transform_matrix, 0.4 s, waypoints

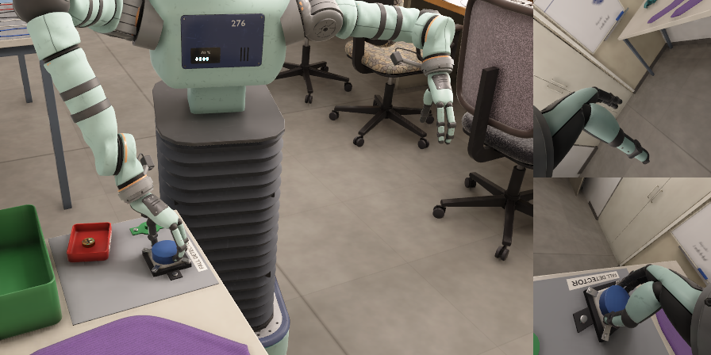R 510 -162 29, -1 2 -100, 71 70 1, 46, tips 12 9 104, 18 67 105, 3 67 105. L 382 411 180, 0 0 -100, -100 0 0, 81, tips 13 10 103, 18 -89 104, 3 -89 105. Base. Camera 1423 -188 718, -84 19 -51, 21 98 4
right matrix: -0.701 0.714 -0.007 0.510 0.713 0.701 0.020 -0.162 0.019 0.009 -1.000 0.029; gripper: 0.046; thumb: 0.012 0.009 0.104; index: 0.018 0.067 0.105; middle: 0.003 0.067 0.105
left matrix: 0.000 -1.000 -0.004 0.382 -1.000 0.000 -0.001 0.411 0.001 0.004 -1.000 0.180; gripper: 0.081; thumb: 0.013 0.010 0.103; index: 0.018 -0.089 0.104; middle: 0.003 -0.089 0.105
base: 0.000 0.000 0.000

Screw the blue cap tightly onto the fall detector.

right matrix: -0.209 0.978 0.000 0.512 0.978 0.209 0.000 -0.163 0.000 0.000 -1.000 0.030; gripper: 0.031; thumb: 0.016 0.046 0.093; index: 0.017 0.044 0.100; middle: 0.003 0.053 0.102
left matrix: 0.000 -1.000 -0.003 0.381 -1.000 0.000 -0.003 0.411 0.003 0.003 -1.000 0.181
